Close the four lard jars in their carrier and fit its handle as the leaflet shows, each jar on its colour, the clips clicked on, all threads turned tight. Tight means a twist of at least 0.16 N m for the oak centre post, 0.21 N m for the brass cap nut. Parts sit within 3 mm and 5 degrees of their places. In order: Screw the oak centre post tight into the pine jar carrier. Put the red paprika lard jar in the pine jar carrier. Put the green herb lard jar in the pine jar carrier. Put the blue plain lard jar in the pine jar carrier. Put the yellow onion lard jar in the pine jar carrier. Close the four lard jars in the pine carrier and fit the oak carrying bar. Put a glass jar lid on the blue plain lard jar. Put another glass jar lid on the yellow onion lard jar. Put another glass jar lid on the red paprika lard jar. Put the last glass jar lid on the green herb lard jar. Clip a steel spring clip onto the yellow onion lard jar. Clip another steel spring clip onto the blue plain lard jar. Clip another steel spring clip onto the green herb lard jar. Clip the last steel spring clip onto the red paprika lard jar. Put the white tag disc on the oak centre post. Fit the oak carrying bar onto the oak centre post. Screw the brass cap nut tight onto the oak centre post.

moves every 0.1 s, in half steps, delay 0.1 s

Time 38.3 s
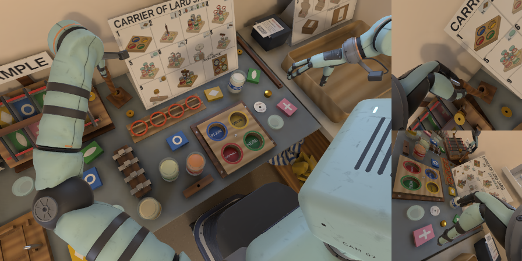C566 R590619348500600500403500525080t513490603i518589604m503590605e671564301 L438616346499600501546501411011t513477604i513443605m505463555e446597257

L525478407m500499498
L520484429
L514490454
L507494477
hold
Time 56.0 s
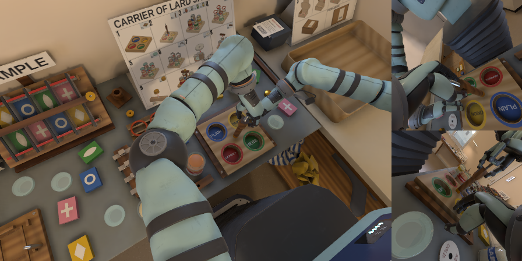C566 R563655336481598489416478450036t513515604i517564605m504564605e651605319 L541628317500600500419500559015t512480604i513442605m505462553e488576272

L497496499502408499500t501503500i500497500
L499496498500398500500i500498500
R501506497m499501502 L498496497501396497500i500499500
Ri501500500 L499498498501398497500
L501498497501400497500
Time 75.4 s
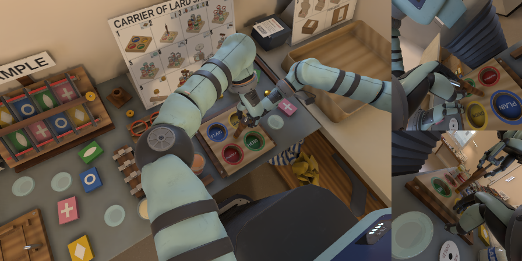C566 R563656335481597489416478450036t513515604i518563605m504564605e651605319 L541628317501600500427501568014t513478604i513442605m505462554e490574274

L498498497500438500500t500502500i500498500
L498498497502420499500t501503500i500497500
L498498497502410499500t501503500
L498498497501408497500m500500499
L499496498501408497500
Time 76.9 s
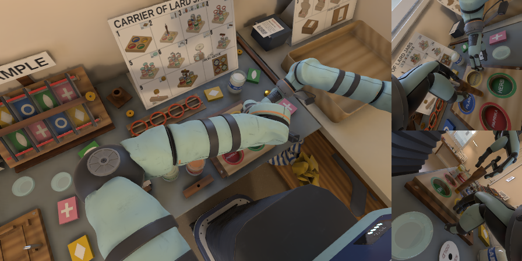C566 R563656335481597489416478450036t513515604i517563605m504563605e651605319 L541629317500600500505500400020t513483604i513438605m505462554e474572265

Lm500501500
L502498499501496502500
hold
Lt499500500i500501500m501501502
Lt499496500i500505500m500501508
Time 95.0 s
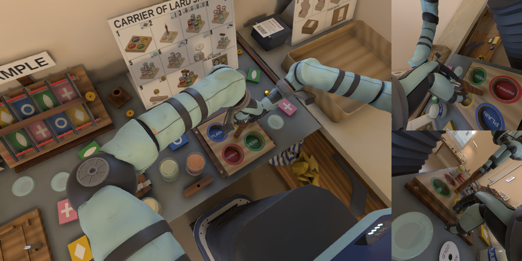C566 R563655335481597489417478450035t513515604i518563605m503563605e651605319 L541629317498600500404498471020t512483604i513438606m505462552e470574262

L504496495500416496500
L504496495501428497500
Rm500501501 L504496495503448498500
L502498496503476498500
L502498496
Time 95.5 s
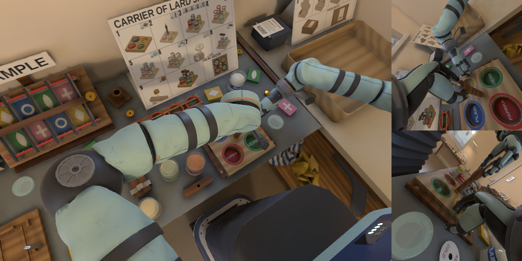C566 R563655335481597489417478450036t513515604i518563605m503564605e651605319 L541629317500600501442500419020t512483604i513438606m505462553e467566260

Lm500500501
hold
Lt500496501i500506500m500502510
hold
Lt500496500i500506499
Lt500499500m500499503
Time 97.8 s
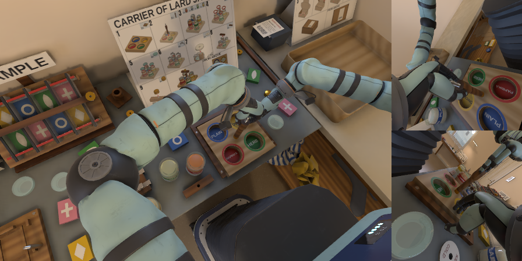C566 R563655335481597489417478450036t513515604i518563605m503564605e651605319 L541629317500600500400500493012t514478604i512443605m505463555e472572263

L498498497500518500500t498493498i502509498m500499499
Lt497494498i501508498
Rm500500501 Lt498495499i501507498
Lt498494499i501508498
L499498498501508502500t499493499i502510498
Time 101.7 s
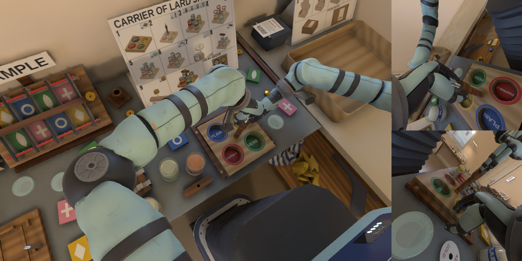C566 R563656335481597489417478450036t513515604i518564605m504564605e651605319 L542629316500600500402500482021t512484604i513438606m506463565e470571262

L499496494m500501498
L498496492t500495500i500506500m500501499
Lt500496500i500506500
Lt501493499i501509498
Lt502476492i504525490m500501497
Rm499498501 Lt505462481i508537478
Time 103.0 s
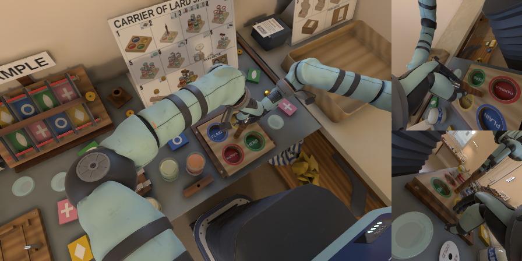C566 R563655335481597489417478450035t513515604i517563606m503564606e651605319 L541629316500600500401500487011t513477604i512445605m505461561e470572262

L499496494501526502500t501481494i504521493m500500497
Rm499498500 L499498494500528500500t500483495i501519493
L500498496502528499500t501479493i498522491
L499496494503528501500t501476492i501524490m500500497
L497496495503526501500t500475491i504524490
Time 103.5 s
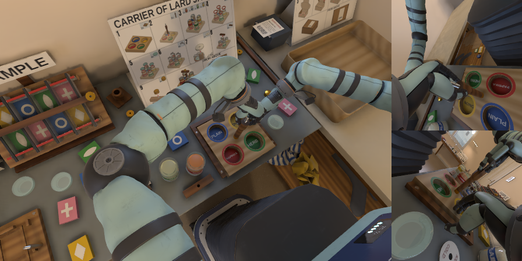C566 R563655335481597489417478450036t513515604i517563605m503564605e651605319 L542629316500600499401500512012t515478605i512445605m505461559e474574265

Rm500498501 L498496497502526499500
L498496497503524498500i504525490
L498496497504522500500
L498496497503514501500
L498496497502506499500
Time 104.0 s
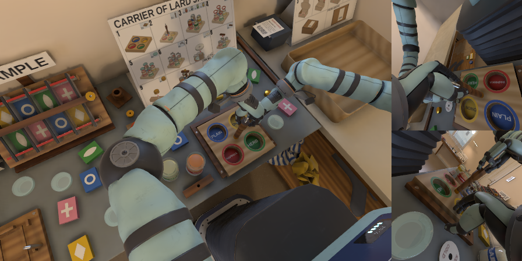C566 R563655335481598489417478450036t513515604i517563605m504564605e651605319 L542629316500600499405500532012t518477604i513445606m505461558e479575268

Lt495477491m501500498
hold
hold
L498496497503518498500t494478492i504524490m500500498
L498496497503532498500
L498496497503532501500t493477491i505525489
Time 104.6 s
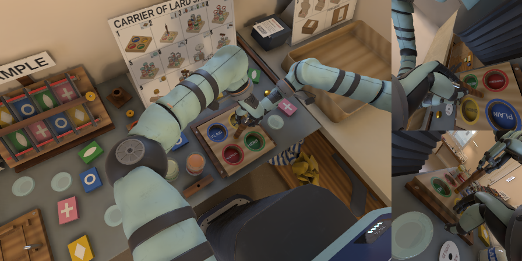C566 R563655335481598489417478450036t513515604i517563605m504564605e651605319 L542629316500600499409500541012t518477604i512445606m505460558e481575269

L498496497503528501500
L498496497503518498500
L498496497503508498500t492475490i505526488m500500498
Lt491473489i505527487
Li505528487
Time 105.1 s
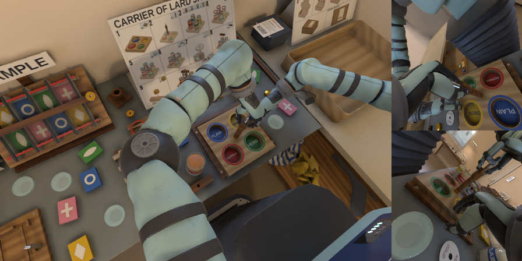C566 R563655335481598489417478450036t513515604i517563605m504564605e651605319 L542629316500600499416500555012t519477604i513446605m505460557e485575271

L498496497502504499500t491472488i505529486
L498496497502510499500
L498496497503516498500
L498496497503518498500t490472489i504528487
L498496497502516499500
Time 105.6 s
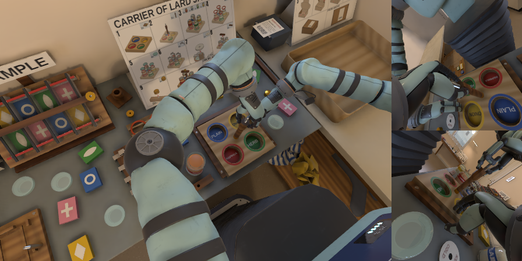C566 R563655335481598489417478450036t513515604i517563605m504564605e651605319 L542629316499600500421500561012t519478604i514446605m505460557e487575272

Rm499498500 Lt489473489i504527487
Lt488475490i503525489
L497496499502504496500t487476491i503523490
Lt487477491i502522490
R500506500 Li503522491
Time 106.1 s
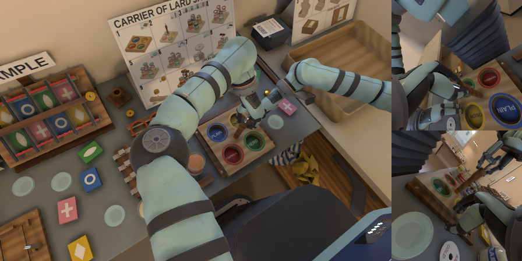C566 R563656335481598489417478450036t513515604i517563605m503564605e651605319 L542629316499600499424500565012t518478605i514447605m505460557e489575273

Lt495484495i501516494
Ri501501500 Lt497494499i499506498m500500499
Rm500498501 L497496499t501500500i501499500m501500500
Lt499501500i499498500m500501500e493496497
Lt499501500i499498500m500501500
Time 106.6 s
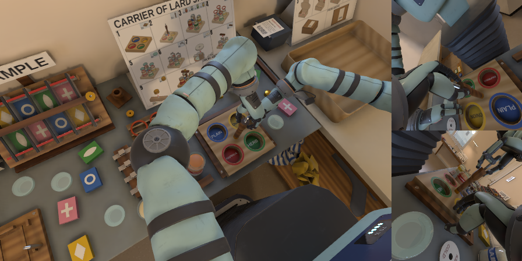C566 R563656335481598489417478450036t513515604i518564605m503564605e651605319 L542629316499600499425500566015t519480605i515446605m505459557e489575273

Lt499502500i500498500m500500499
Ri499499500 Lt498505500i500494500m500501500
Lt495505500i499493500m500501501
Lt495503500i499495500m500503504
Lt496500500m501502504
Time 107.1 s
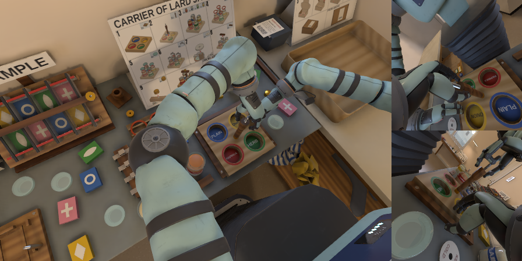C566 R563656335481597489417478450036t513515604i517563605m503564605e651605319 L542629316500600500425500566023t516485605i514439605m505460558e489574273

Lm501502504
Li499500500m501502504
Lm500502504
Lm500502504
R499508498 Lm500502505
Rm500497501 L494500499
L494484499
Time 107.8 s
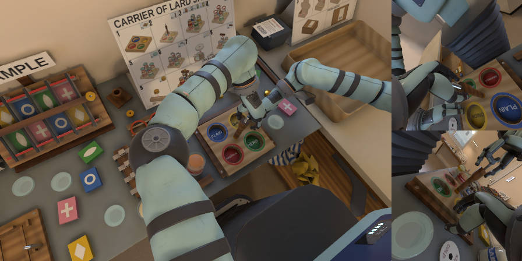C566 R563656335481597489417478450036t513515604i517563605m503564605e651605319 L542628316500600500425500566021t513484605i513438605m505464563e489574273

Ri501501500 L494462499
L496438498m500501500e492476498
R502506499m499498502 L498424497m500499497e493472500
Rm499499502 L501436497
L502456499m500499497
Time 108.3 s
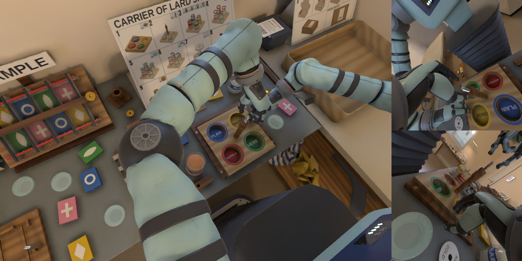C566 R563655335481597489417478450035t513515604i518564605m504563605e651605319 L541616316500600501425500566020t513484605i513438605m505465565e487568273

L500476500
hold
Rm500499501
L499498498
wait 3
L502498499
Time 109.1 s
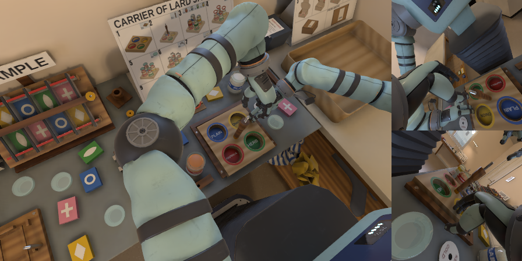C566 R563655335481597489417478450036t513515604i518564605m503563606e651605319 L541610316500600500425500566021t513484605i513438605m506464563e486565273

Rm499500500
hold
hold
Rm500499501
Li500498500
Ri499499500 Lt499506501i501492501m499499509
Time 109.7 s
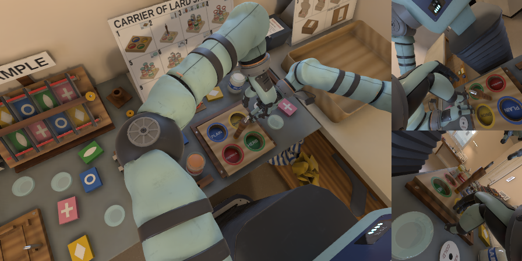C566 R563656335481598489417478450036t513515604i518564605m503564605e651605319 L542610316500600500425500566021t513484605i513438605m506464563e487565273

Lt499515501i503483501m498490527
Lt500522499i504478499m498465539
Lt500520497i504482497m499454532
Lm500459515
Rm500499502 Lm500476502
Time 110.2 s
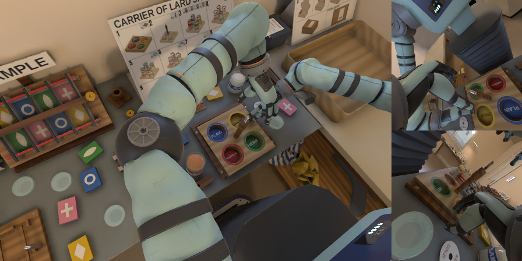C566 R563656335481598489416478450036t513515604i517564605m503564605e651605319 L542610316500600500425500566074t513507604i517413605m503427605e487565273

Ri501500501 Li501498500m500489499
hold
Lt500499501i500502501m500501500
R501496497i500500499 L490504492500496500500t500493502i500505502m500501501
R501478497 L477512481500492500500t501484503i500510503m500504501
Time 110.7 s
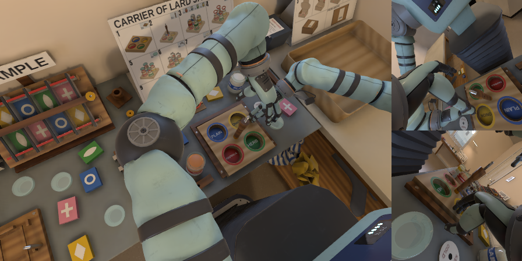C566 R563655335481598489416478450036t513515604i518564606m504564606e651605319 L542610316500600500425500566081t512510603i518411604m503412605e487565273

R502448499501504497500 L459522467500488500500t500496501i500504501m500503500
R506420501500508496500m500500499 L440532452500484500500t500493501i500504501m500502500
R513420506499516494500 L429540442500480500500t501480500i499511501m500507500
R522436510498526492500m500501499 L427544442500478500500t500501500i500497499m500500499
R528446516498532489500 L425544443499478498500t500493500i500501500m500504500
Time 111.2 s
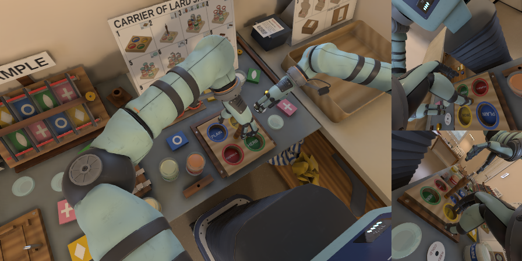C566 R566640337484598490411482458036t513515604i518564605m503563606e656596322 L527620305500600501415499553056t513491606i517426608m503418606e470571262

R530450519498534489500 L425544443499478498500t500515498i501490497m500498500
R529452517499534491500 L430548447498480501500
R527450517499534491500 L439552453498482501500
R528450518499534491500 L459548467500488500500
R529452517500532493500 L480540482500494500500
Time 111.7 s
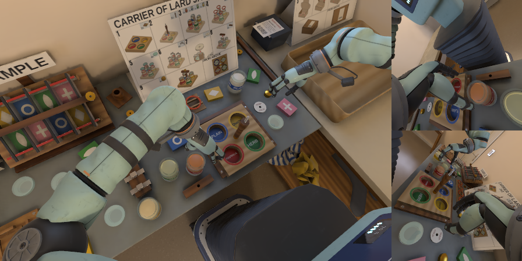C566 R574626343491599494401490490036t513515604i518564605m503564606e666581321 L508634291500600501407500536073t513504604i518421607m503416606e454579241

R529452517502532492500 L494526494
R529450517502534492500
R529450517502534492500 L501500497
R528450516502532492500
R527456514502532492500
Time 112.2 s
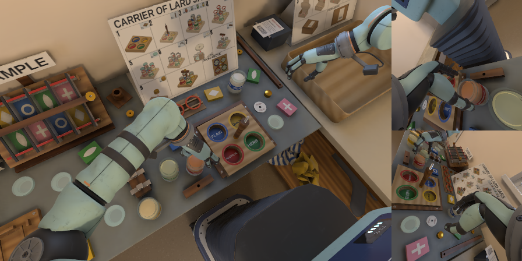C566 R582613348497600497403498522036t513515604i518564605m503564606e673565318 L507639290500600501406500535074t513505604i518420607m503416606e453583237

R526466515503530493500
R519488512502522496500
R509514504501512497500
R504520500
hold
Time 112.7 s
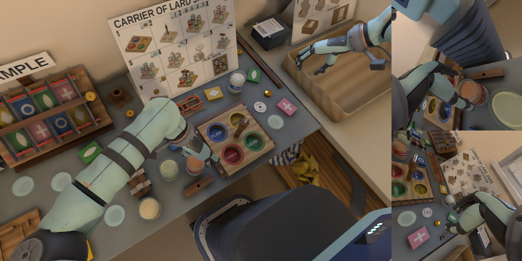C566 R587610351501600499409502542036t513515604i518564605m503564606e675557315 L507638290500600501406500535074t513505604i518420607m503416606e453583237

R501500497
hold
hold
hold
R499496498 L497508499
L496518500498500501500
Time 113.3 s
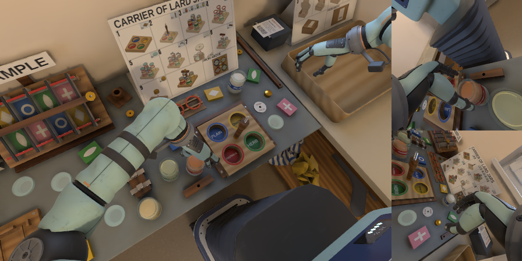C566 R587611351501600499409502542036t513515604i518564605m503564606e676557315 L507639290500600501406500535074t513505604i518420607m503416606e453583237

L494528499e506510506
L497534499
L499534498
L501530497
L501518497i500496498
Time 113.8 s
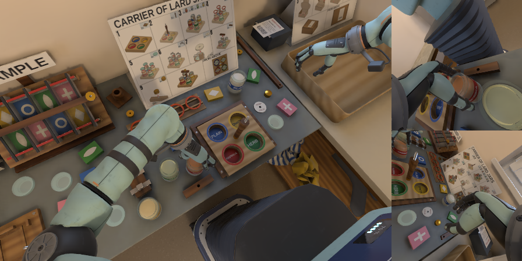C566 R587611351501600499409502542036t513515604i518564605m503564606e676557315 L506648290500600499406500535074t513505604i518420607m503416606e455587238

Li500496498
Li500496497
Li500495497
Lt500496500i500496498m500502500
Lt500491500i500503500m500508500
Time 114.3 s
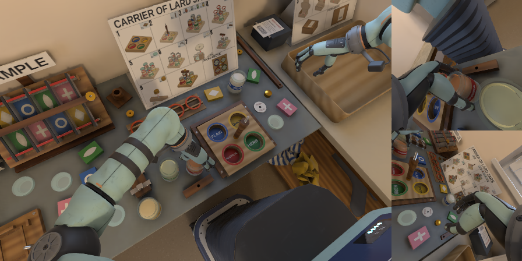C566 R587611351501600499409502542036t513515604i518564605m503564606e675557315 L506650290499600500406500535076t513505604i518416605m503416606e456589238

Lt500487500i500511501m500511500
Lt500493500i500515501m500511500
Lt500495500i500506500m500505500
Lt500499500i500505500m500504500
Lt500489500i500505500m500503499
Lt501471495i499517498m500509498
Lt503456487i499527495m500514497
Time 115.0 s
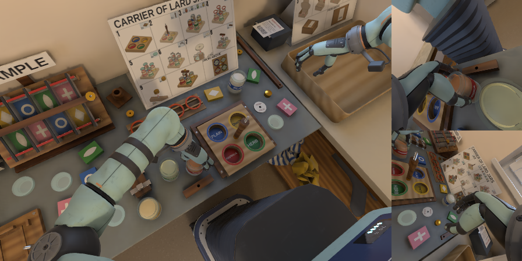C566 R587611351501600499409502542036t513515604i518564605m503564606e676557315 L506650290499600500406500535053t513493605i518428605m503428605e456589238

L501498497t504455485i499528494m501515497
L501494497t503460488i499526495m501516497
L501482497t502468492i499521497m501513498
L503466498t501476495i499516498m501510498
L521452504t501483498i499511499m501507499
L540446511499498498500t500487499i499508500m501506500
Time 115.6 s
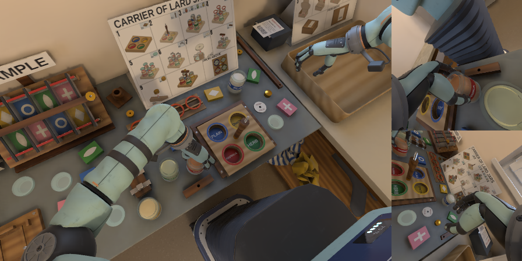C566 R587611351501600499409502542036t513515604i518564605m503564606e676557315 L507645291499600500406499535051t513492605i518428605m503428605e455587238

L562454521t500490499i499506500m501504499
L578470525500498500500t500492500i499504500m500504500
L584478526502496499500
L582480527t501486499i499508500m500506499
L573494523502496499500t502476496i499514499m501509498
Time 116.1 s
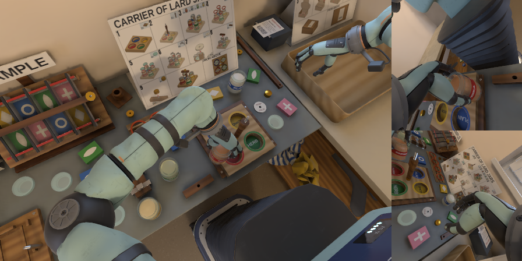C566 R587611352501600499409502542036t513515604i518564605m503564606e675557315 L526636297500600500405500532052t513493605i518428605m503428606e461584249

L559510516t503464491i499522497m501513497
L533520508t503462489i499524496m501514497
L510522501t502466491i499522496m501513497
L501512497t501473494i499518497m501511498
Lt501480497i499513499m501508499
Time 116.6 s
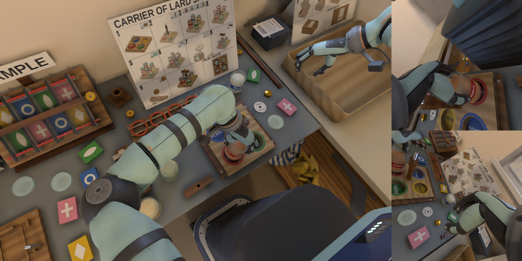C566 R587611351501600499409502542036t513515604i518564605m503564606e675557315 L537640301500600500405500531050t513491605i518429605m503428605e469587256

Lt500485498i499509499m501506499
Lt500489499i499506500m501505499
L501498497t500492500i499504500m501504500
L500504493502500499500t500494500i499503500m501503500
L500510488504500500500t500491500i499505500m500504500
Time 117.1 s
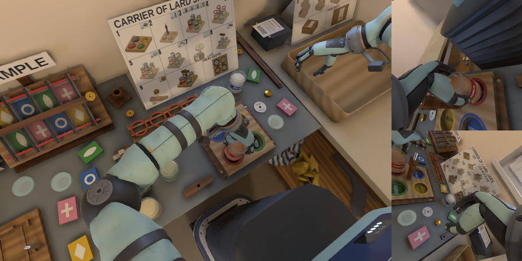C566 R587611351501600499409502542036t513515604i518564605m503564606e675557315 L537641301500600500405500531052t513493605i518428605m503428606e469588256

L499516491t501483499i499509500m500507499
L500522496t501473495i499517498m500511498
L501520497t503462490i499524496m501515497
L501514497t502464490m501514497
Lt502468492i499520497m501513497
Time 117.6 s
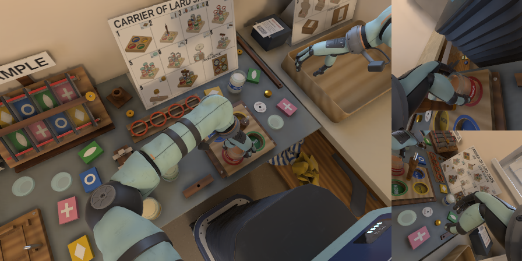C566 R587611351501600499409502542036t513515604i518564605m503564606e675557315 L537647300500600502405500531050t513491605i518429605m503428606e470592254

Lt501476495i499516498m501510498
Lt500483497i499511499m501508498
Lt500487498i499508499m501506499
L499500498t500491500i499505500m501504500
Lt500496500i500502500m500501500
L498496497t500499500i500500501m500499500
Lt501500500i500499500m500499500
L499498498t500501500i500499500m500498500
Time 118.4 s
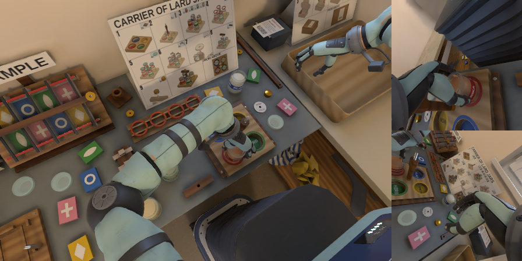C566 R587611351501600499409502542036t513515604i518564605m503564606e675557315 L537647300500600502405500531053t513493604i518427605m503427605e470592254

Lt500502500i500498500m500498500
Lt500507500i500495500m500495500
Lt500509500i500491500m500492500
Lt500507500i500494500m501495500
Lt500503500i500499500m501499500
Lt499500500
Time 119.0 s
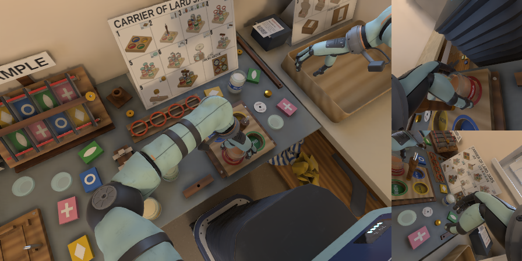C566 R587611351501600499409502542036t513515604i518564605m503564606e675557315 L537648300500600502405500531071t513502605i518418606m503419606e470592254

hold
Lt500499500
Lt500499500
hold
L501494497t500504500i500497500m500497500
L501480497m500496500
L498462497
L492440495500498500500
L484428493500494500500
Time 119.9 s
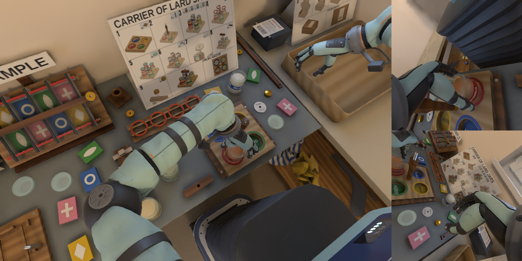C566 R587611351501600499409502542036t513515604i518564605m503564606e675557315 L537644300500600502405499531076t513505605i518417606m504417606e469590255

L455446483499484498500
L424472476499476498500e443474441
L410488471499472498500
L407496470497470499500
L408500472497468499500
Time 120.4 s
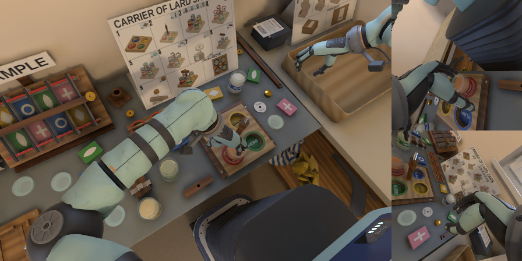C566 R587611351501600499409502542036t513515604i518564605m503564606e675557315 L522632295501600502401500514076t513505605i518417606m504416606e456581243

L408498472497468499500
L408498472498470501500
L411500473498470501500
L419508475498472501500
L433520478498478501500
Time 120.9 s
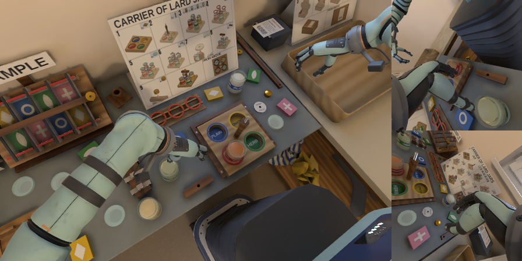C566 R587611351501600499409502542036t513515604i518564605m503564606e676557315 L497632288501600501401501484076t513505605i518417606m504416606e446577221

L459526487500488500500
L485526495500496500500
L499514498
hold
hold
